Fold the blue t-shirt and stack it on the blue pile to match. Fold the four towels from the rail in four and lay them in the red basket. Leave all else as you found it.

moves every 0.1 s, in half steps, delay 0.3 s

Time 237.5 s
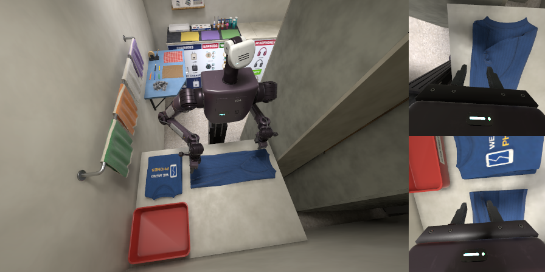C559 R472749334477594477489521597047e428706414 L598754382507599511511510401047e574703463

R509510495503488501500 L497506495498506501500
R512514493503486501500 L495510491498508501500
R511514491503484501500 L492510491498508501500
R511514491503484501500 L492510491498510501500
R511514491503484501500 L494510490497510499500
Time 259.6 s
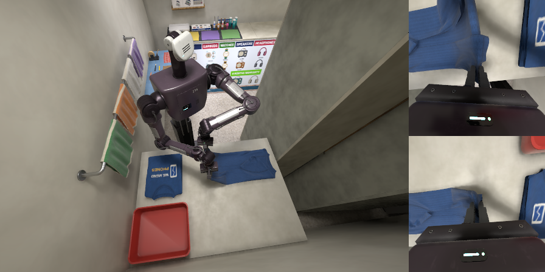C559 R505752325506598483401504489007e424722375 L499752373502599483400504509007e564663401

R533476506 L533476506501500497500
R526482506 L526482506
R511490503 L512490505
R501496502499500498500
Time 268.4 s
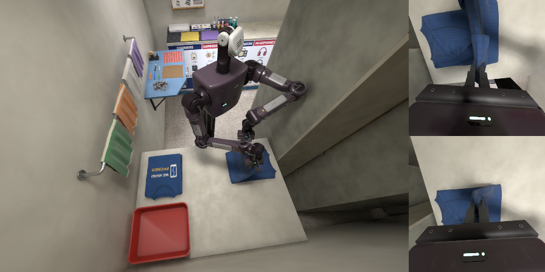C559 R575744332507598484401505489007e492720376 L568744379503599484401505509007e629651417

R477498483500508500500 L489500485500508500500 B496498519
R476500482500508500500 L489500485500508500500 B496497520
R476498482500508500500 L490498483500508500500 B496497521
R475498480500508500500 L489498481500508500500 B496498522
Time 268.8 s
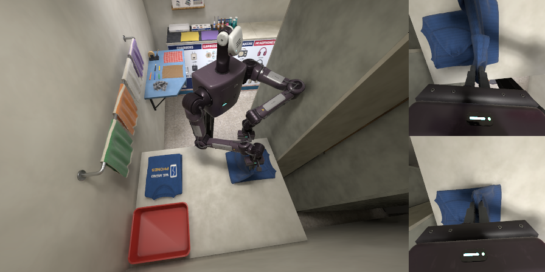C559 R575744332507598483401505489007e492720374 L568744379504599484401505510007e627651422

R472498479500508500500 L486498480500508500500 B496498522
R472500479500510500500 L487498482498510501500 B496497523
R472500479500510500500 L489498481497510499500 B495497523
R472498479498510501500 L486500480499510498500 B495497523
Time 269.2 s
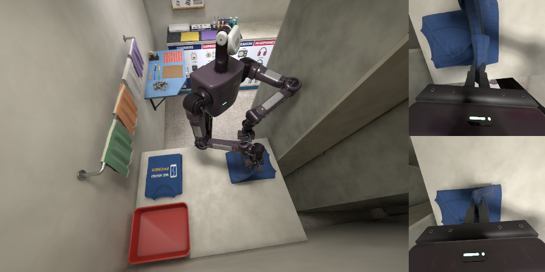C559 R575744332507598484401505489007e492721374 L568744379504599484401505509007e624651427

R472496479498510501500 L486498480500510500500 B495497524
R471498477500510500500 L486498480500510500500 B496497524
R474500478500508500500 L489498481500508500500e488496484 B496498523
R475500480500508500500 L489500481500508500500e487492482 B496498522
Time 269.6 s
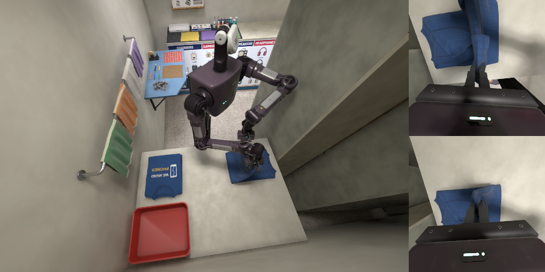C559 R574744332507598483401505489007e491721373 L568745379504599483401505510007e620652432

R475498480499510498500 L492498482500508500500e492496486 B495497522
R476496482497510499500 L488498484500508500500 B495497522
R474498483498508501500 L487498485500508500500 B496498521
R476498482500508500500 L488498484498508501500 B497498520
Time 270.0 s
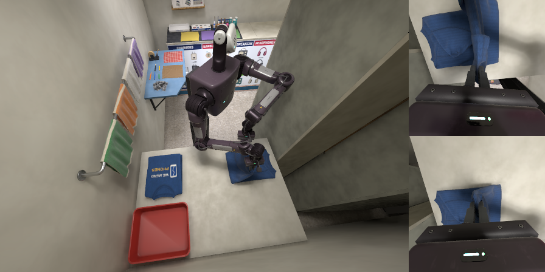C559 R575744332507598484401505489007e491721372 L568745379504599484401505509007e616651437

R479498484500508500500 L494500485498508501500 B496498519
R482498485500506500500 L493498488500508500500 B496498517
R480498486500506500500 L490498490499506498500 B497498516
R481498490500506500500 L490498490499506498500 B498498515
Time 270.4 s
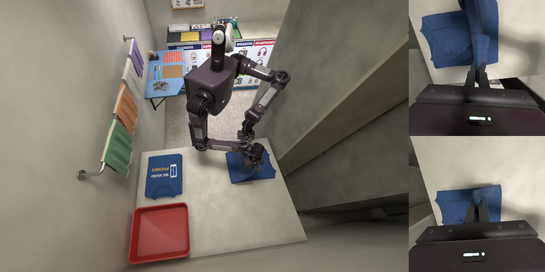C559 R575744332508598483401506489007e491722371 L568745379503599483401505509007e613651441

R485498490498506501500 L494500490500506500500 B497498513
R488500491 L495498491500504500500 B497499511
R489498493500504500500 L495498496500504500500 B498499509
R491498496 L496498498 B499499507
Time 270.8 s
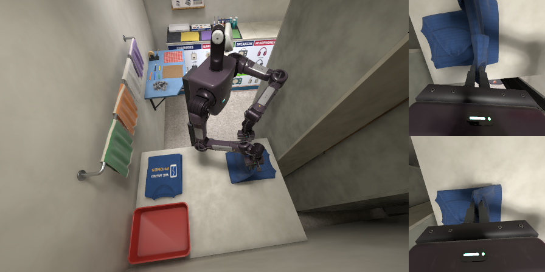C559 R575744332507598483401506489007e491722370 L568744379504599483401505510007e609651444

R493498499500502500500 L498498497 B499499506
R495498498 L497500499500502500500 B499500504
hold
L498498504
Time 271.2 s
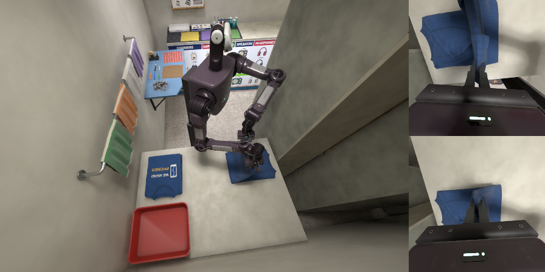C559 R575744332507598483401506489007e491722370 L568744379503599484401505509007e607651446

hold
hold
hold
hold
hold
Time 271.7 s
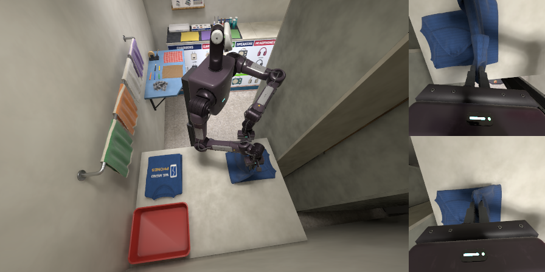C559 R575744332507598483401505489007e491722370 L568744379503599484401505510007e607651446

hold
R513502507 L515502506
R528506509501500497500 L530504508
R538508511 L541508511
R543510510500500496500 L544510512499500498500
R543512510 L544510512
R544512512500500496500 L545512511
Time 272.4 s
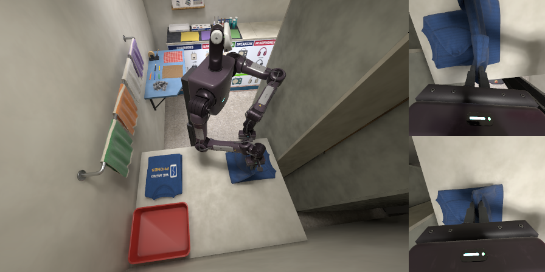C559 R578745332508598484401506489007e493722370 L571745380503599484401505510007e608651448

R545514511500500496500 L549514509501500497500
R547518510500500496500 L550516511
R552520510 L552518510
R553522512501500497500 L556522510e506500515
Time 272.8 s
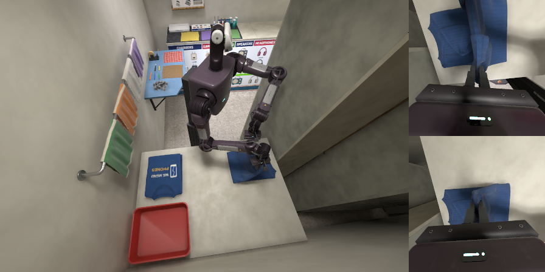C559 R588748334510598484401509489007e500721370 L582748382504599483401506510007e611652453

R552524510 L556524510499500498500
R549528509500500496500 L552526507
R543532508 L548532507
R539536508 L543536508
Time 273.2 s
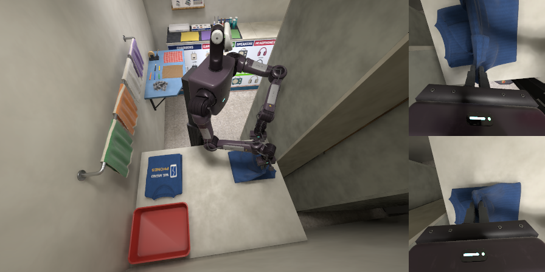C559 R599753336512598484401511489007e508719370 L593753383505599484401506510007e613652457

R536542507500498496500 L538542506499498498500
R535546505 L536546507
R531548506 L533550506501500497500
R529548507500500496500 L531550506
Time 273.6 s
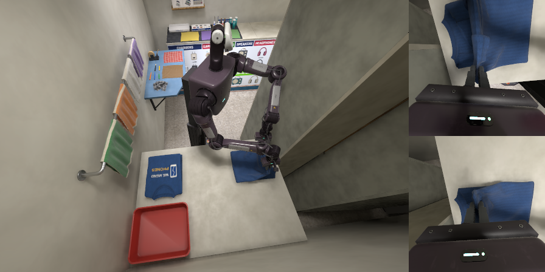C559 R610761338514598484401512489007e516717371 L605760384505599484401507510007e613655460

R525548504 L527552503499500498500
R523548503 L525550504e488526484
R521544504501500497500 L521546504499500498500
R517542506 L518542504501500497500
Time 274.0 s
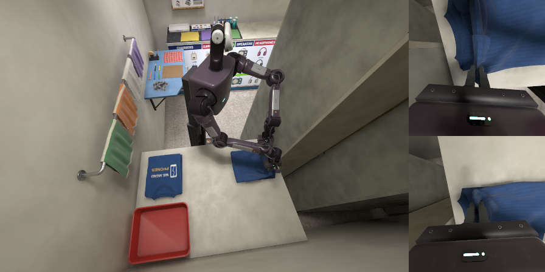C559 R617771338515598484402514488007e522715374 L612770385506599484401508509007e612662459

R514540504500500496500 L515542503
R511538503 L514540504499500498500
R509534504 L511536503
R506528503 L509532504499500498500
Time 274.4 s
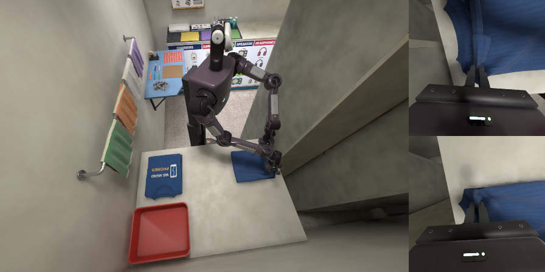C559 R623783339517597485402515489007e528712375 L618782386507598484401509509007e609668456

R501516502 L504518502
hold
hold
hold
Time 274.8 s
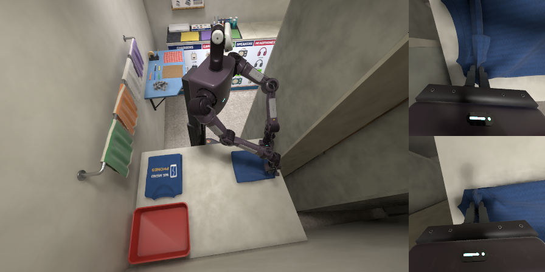C559 R625791340518597485402517488007e533709374 L621791386508598484401510509007e607674454

R497498502499500498500
hold
hold
hold
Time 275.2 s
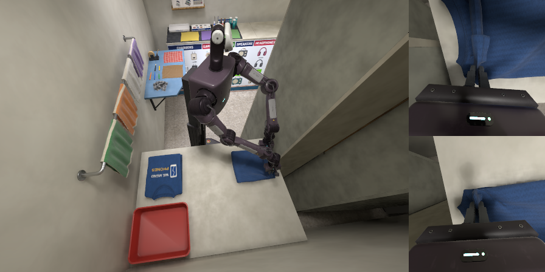C559 R625792340518597485402517489007e533708374 L621792386508598484401510509007e606674454

hold
R503508501502500495500 L503508505
R509518500502500492518 L508518507500500500519
R510514501 L509514504
R509502504500500496500 L510504501
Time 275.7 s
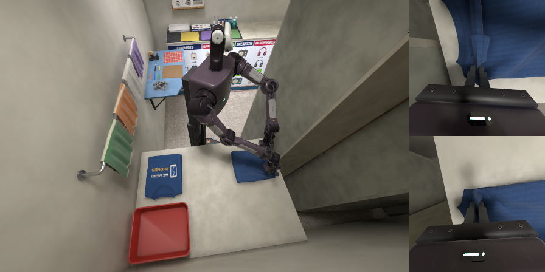C559 R625792340519597484402517488007e533709374 L622792386508598484401510509007e606674454

R506498503 L508500502
R506498503501500497500 L507500505
R513494502500500496500 L512496505
R516492505501500493500 L519494505
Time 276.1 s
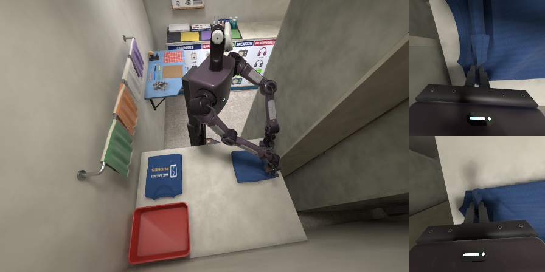C559 R628795340523596485403521489007e535707374 L624795387508598484401510509010e605676453

R519490505501500493500 L521492504
R518488504501500493500 L519488505
R511472503 L511474503
R498456501500500500500 L500458500
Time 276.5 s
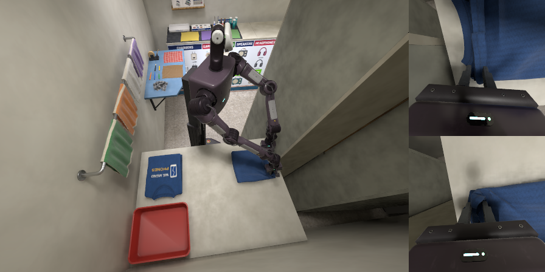C559 R631795340525596485404524489025e538704374 L626794387508598484401510509026e605676453

R480446497498500505500 L485446494
R464442493499500510500 L473442492
R458442491499500514500 L468442488
R463448491499500514500 L473448488
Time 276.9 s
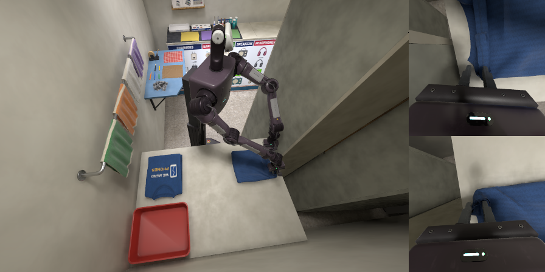C559 R635789340529595486404527489025e537705375 L630789387508598484401510509026e607673455

R478468494 L484468493
R489490497 L493490499
hold
hold
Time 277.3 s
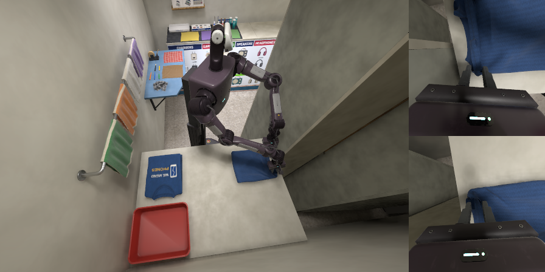C559 R628778339521597485403520489025e531710375 L625778385508598483401510509026e611666458

hold
hold
R498496501
R498496501 L496498500
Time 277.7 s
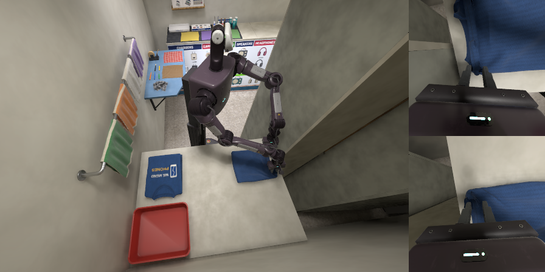C559 R626776338519597485402518489025e530711374 L624776385508598484401510509026e611665458

hold
L497498502
hold
hold
B500500497
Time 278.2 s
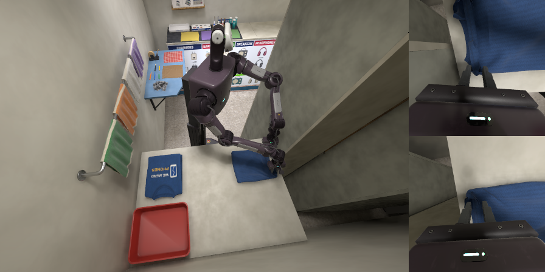C559 R626776338519597485402518489025e530711374 L623776384508598484401510509026e611665458

B501501487
B502501472
B503502458
R496498498500500500500 B503502447
B504502438
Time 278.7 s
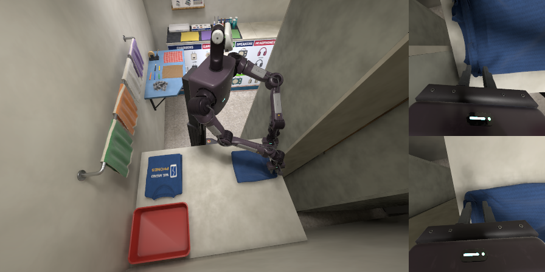C559 R624776335519597484402518491025e529711374 L622776382508598483401510512026e611665456

B505503433
B505503430
B504503430
B504503433
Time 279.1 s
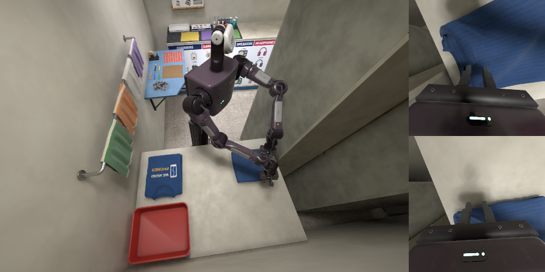C559 R605776315516597481402517508025e519711370 L611776361505598482405510529026e613665439

B504503440
B504502450
B503501462
B501501475
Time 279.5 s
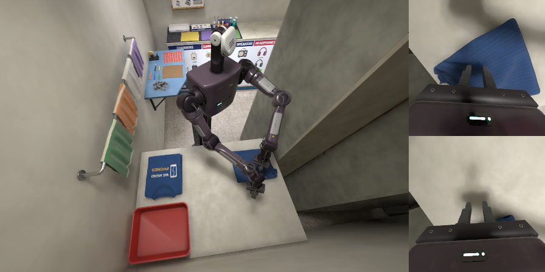C559 R578776296511597478406518529025e505711368 L594776340501598482413510548026e612665415

B500501489
B502505490
B506513477
B510523460
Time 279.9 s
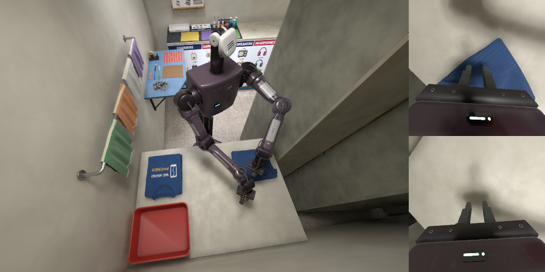C559 R563776289509597478409518538025e497711368 L583776331499598482418510557026e609665401

L504502500500500500500 B513531447
B516535439
B517536436
B515534440
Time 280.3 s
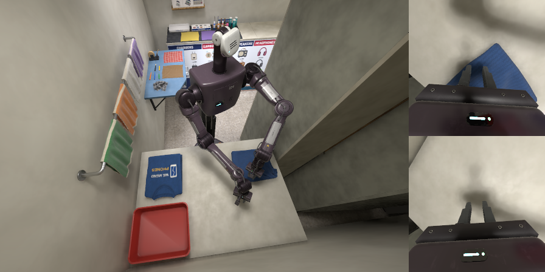C559 R557776286507597477413518546025e498711370 L580776326498598482424510564026e611665395

B513528449
B509520463
B505511480
hold
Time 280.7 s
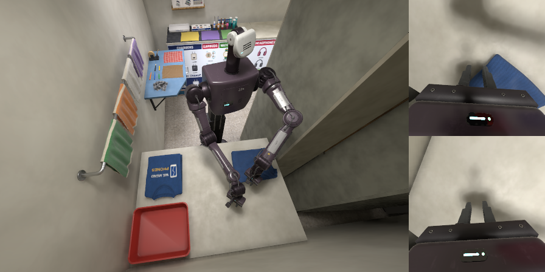C559 R544776281502597476423517562025e501711375 L575776315494598483437510577026e617665378

hold
hold
hold
hold
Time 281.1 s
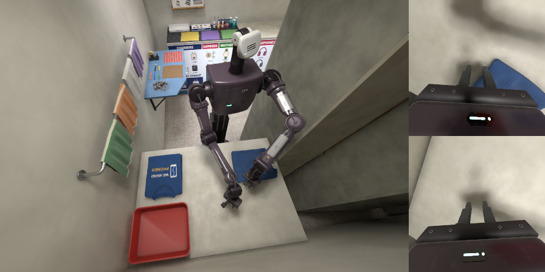C559 R539776280501597476427518566025e502711376 L572776313493598483442510580026e618665370

hold
hold
hold
hold
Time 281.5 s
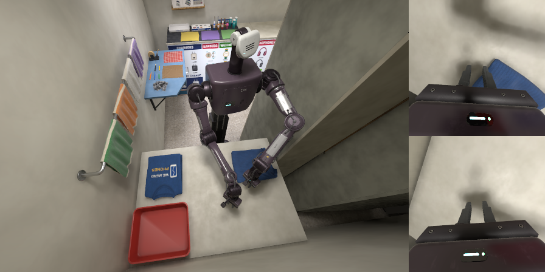C559 R539776280501597476427518566025e502711376 L572776313494598483441510580026e618665371

hold
R486498520501494502519 L498500505500508500518
R473498538502490503500 L497500506499516498500
R467500546505488504500 L495500507501518497500
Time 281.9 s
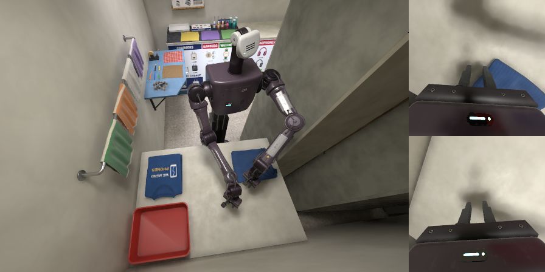C559 R539776280501597476427518566025e502711376 L572776313494598483441510580026e618665371

R467500546505486504500 L493500511501520497500
R469500547505486504500 L494500510500524496500
R472502548505486504500 L494500510500526496500
R475502549503486505500 L494502510501526497500
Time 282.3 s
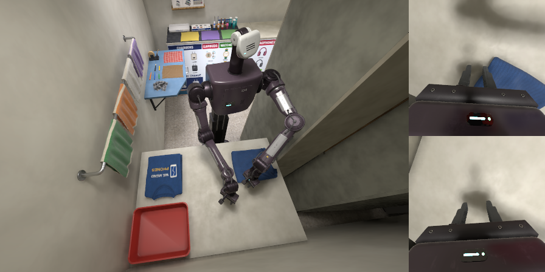C559 R534776287501597478421514560044e498715382 L571776314493598484451510587027e618665370

R475500549504486507500 L495502512501528497500
R478500551506486506500 L494500510498530497500
R481502552505486504500 L493502511500530496500
R485502555505484504500 L492502514500532496500e482490492
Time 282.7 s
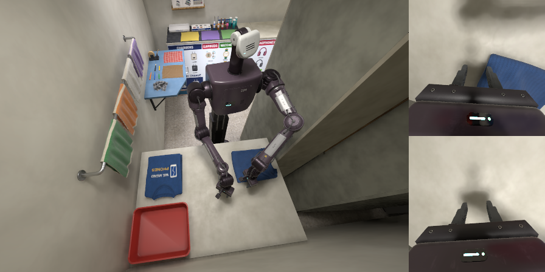C559 R528776296500598480416511553044e492719391 L570777315493599486467511594044e617664370

R487500554506484506500 L492502514500532496500
R489502554506484506500 L493502513500534496500
R492502555505484504500 L493502513500534496500e489504497
R495502556505486504500 L493502513500536496500e493508499
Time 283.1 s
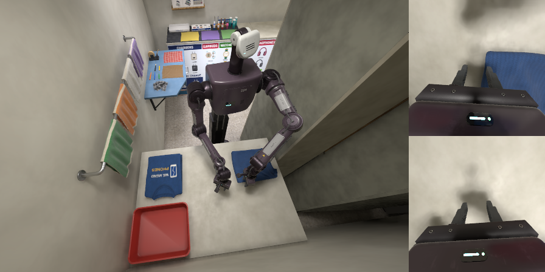C559 R524776309498599484409505541044e486722399 L568778318493599487494512599044e615661369

R497502557504488502500 L493502516500536496500e489504497
R505502557503488501500 L493502516500536496500e492510498
R508502560502490499500 L492502514500536496500e493510499
R514502561502490499500 L493504513500536496500
